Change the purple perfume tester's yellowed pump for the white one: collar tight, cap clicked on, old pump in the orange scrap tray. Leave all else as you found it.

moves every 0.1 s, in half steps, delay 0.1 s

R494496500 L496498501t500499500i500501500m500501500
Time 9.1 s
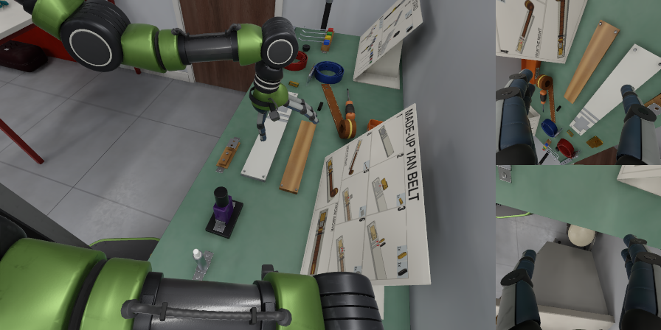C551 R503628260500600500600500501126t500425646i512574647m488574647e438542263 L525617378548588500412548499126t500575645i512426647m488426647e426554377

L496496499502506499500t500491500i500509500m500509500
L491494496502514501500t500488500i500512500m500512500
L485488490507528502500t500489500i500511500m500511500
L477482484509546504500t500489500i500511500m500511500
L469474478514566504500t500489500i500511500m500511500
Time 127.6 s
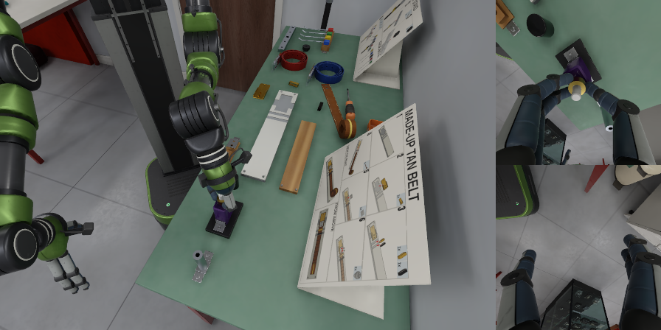C551 R396649304500600500532500405126t500425646i512574647m488574647e379562366 L481633332498600505543505410016t500517645i512484646m488485646e467590431

L501498504498498501500t500503500i500497500m500497500
L501498504500454500500i500497500m500497500
L501498504500410500500i500498500
L501498502500378500500
L500498500498364499500
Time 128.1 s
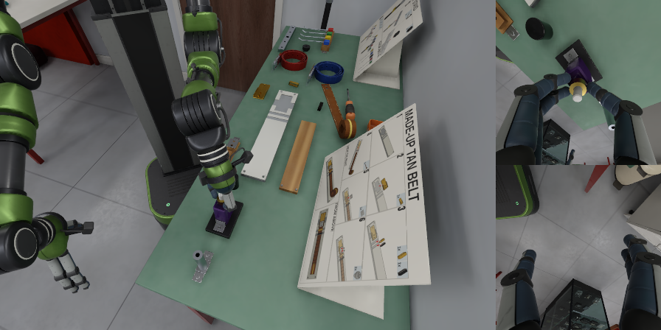C551 R396648304500600500532500405126t500425646i512574647m488574647e379562365 L482633332497600504555505417023t500521645i512480646m488481646e466589430

L502498501499358498500
L502496501499358498500i500499500m500498500
L502496501499356498500t500501500i500498500
L503496503501364498500t500498501i500503501m500504501
L501496504501398498500t500497501
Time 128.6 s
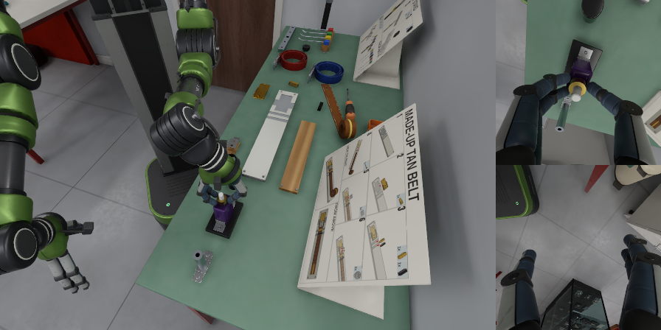C551 R396648304500600500532500405126t500425646i512574647m488574647e379562365 L481633332494600500600506498024t500521645i512479646m488480646e464583419

L501496504501438498500m500505500
L499498504502476499500t500498500i500501500m500501500
L497498505502502499500t500493497i500504498m500504498
L497500505500546500500t500486494i500510496m500509496
L497500503501590502500t500480491i500515494m500514494
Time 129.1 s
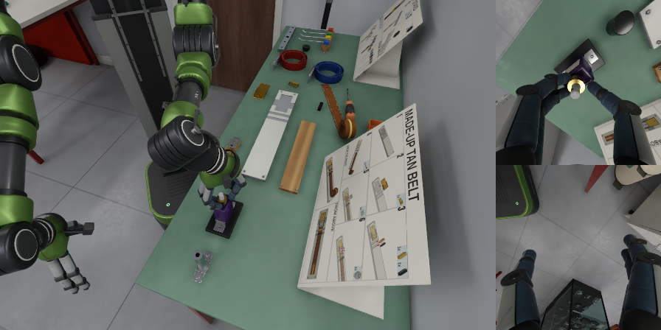C551 R396649304500600500532500405126t500425646i512574647m488574647e379562366 L482633332497600498592504540023t500522646i512481647m488484647e465579414

L499498502501624502500t500482492i500515494
L499498502500640500500i500514495m500512495
L499498504498644499500t500485494m500511496
L499496504498646499500
L499496504498646499500
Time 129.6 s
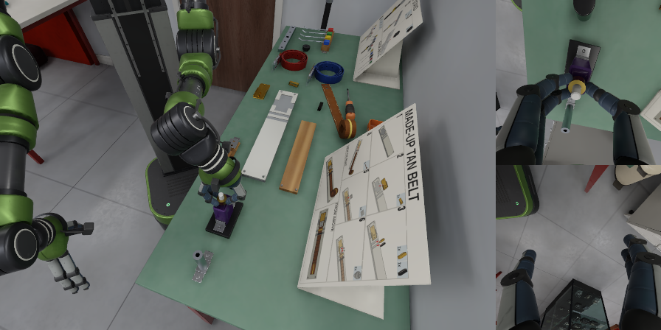C551 R396649304500600500532500405126t500425646i512574647m488574647e379562366 L481633332495600502595505468014t500517644i512483646m488487645e465585423

L501498504498640499500t500488496i500510497m500508497
L501498504496606499500t500496499i500503499m500502499
L504496505496566499500t500501500i500499500m500497500
Lt500502500i500498500m500496501
Lt500503500i500497500m500494501
